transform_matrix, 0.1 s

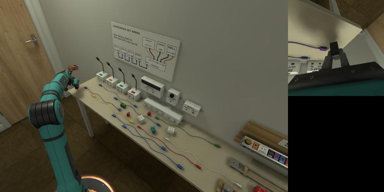R 444 822 65, 39 42 -82, -74 68 -1, 22. Base. Camera 180 -367 880, 53 54 -65, 74 -67 5
matrix: -0.554 -0.735 0.391 0.444 -0.605 0.678 0.418 0.822 -0.572 -0.005 -0.820 0.065; gripper: 0.022
base: 0.000 0.000 0.000

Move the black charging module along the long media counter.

matrix: -0.553 -0.737 0.389 0.444 -0.603 0.676 0.424 0.835 -0.575 -0.001 -0.818 0.036; gripper: 0.001
